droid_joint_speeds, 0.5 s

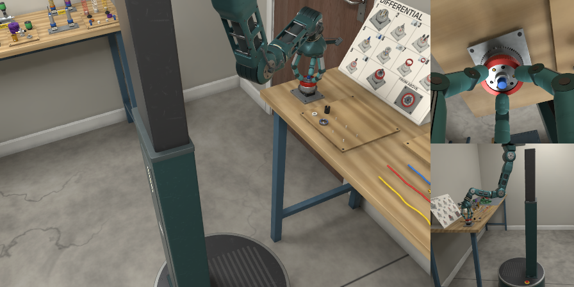R joints -28 12 93 12 -67 162, 455 224 71, 0 0 -100, -71 -71 0, 37, tips 0 -28 152, 22 13 152, -23 13 152. Torso joints 825. Base. Camera -255 -895 830, 23 75 -63, 94 -35 -6

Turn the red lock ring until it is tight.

[0.05, 0.04, 0.01, 0.24, -0.15, -0.38, 0.60, 0.000, -0.023, 0.001, 0.026, 0.015, 0.001, -0.025, 0.014, 0.000, 0.000, 0.000, 0.000, 0.000]
